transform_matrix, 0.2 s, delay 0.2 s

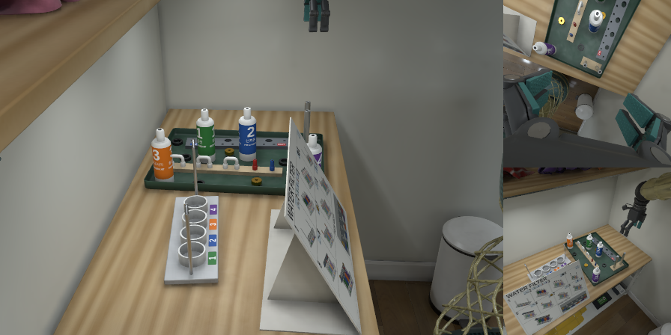R 604 -417 1202, 0 0 -100, 0 -100 0, 112. Base. Camera 815 1047 1557, -2 -88 -48, -100 2 0
matrix: 1.000 0.001 -0.001 0.604 0.001 -1.000 0.001 -0.417 -0.001 -0.001 -1.000 1.202; gripper: 0.112
base: 0.000 0.000 0.000

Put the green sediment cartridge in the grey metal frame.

matrix: 0.996 0.048 -0.071 0.634 0.048 -0.999 -0.005 -0.405 -0.071 0.001 -0.997 1.175
